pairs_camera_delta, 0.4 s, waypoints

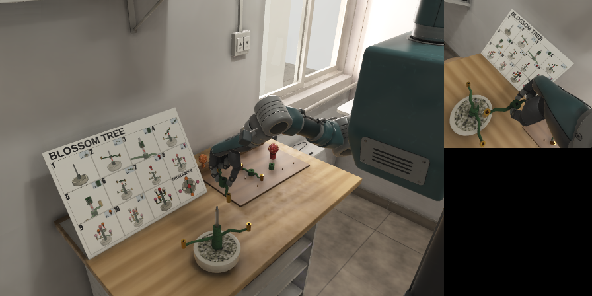R 3 82 876, -7 91 42, -87 -26 41, 9, tips 15 30 124, 15 63 125, 6 45 65, -10 42 58, -22 41 52. Camera 703, 1 -87 -50

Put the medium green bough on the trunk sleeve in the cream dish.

position x=-22 y=+27 z=-66 rotation rx=+0.0 ry=-7.4 rz=-4.4 grip=-9 thumb thumb_x=+0 thumb_y=+7 thumb_z=-1 index index_x=+1 index_y=-7 index_z=-2 middle middle_x=+0 middle_y=+0 middle_z=+0 ring ring_x=+0 ring_y=+0 ring_z=+0 little little_x=+0 little_y=+0 little_z=+0
